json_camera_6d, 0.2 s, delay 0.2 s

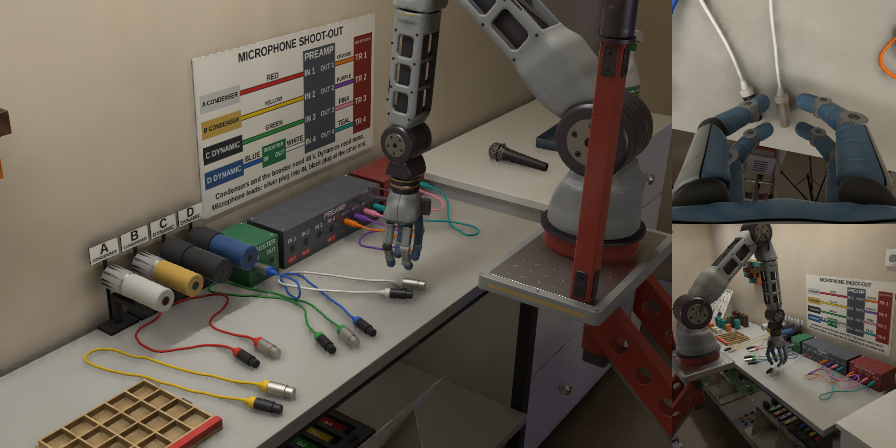R 138 68 1797, 1 92 40, 37 -38 85, 27, tips 19 -22 146, 18 21 146, -18 21 146, -18 -21 146. Base. Camera 866, 0 -91 -41
{"arm": {"position": [0.138, 0.068, 1.797], "rotation": [-0.927, -0.144, 0.346, 0.374, -0.377, 0.847], "gripper": 0.027, "thumb": [0.019, -0.022, 0.146], "index": [0.018, 0.021, 0.146], "middle": [-0.018, 0.021, 0.146], "ring": [-0.018, -0.021, 0.146]}, "base": [0.000, 0.000, 0.000]}

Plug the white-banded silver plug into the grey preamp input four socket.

{"arm": {"position": [0.136, 0.110, 1.815], "rotation": [-0.958, -0.109, 0.264, 0.286, -0.390, 0.875], "gripper": 0.026, "thumb": [0.019, -0.021, 0.147], "index": [0.018, 0.022, 0.147], "middle": [-0.018, 0.021, 0.146], "ring": [-0.018, -0.021, 0.147]}, "base": [0.000, 0.000, 0.000]}
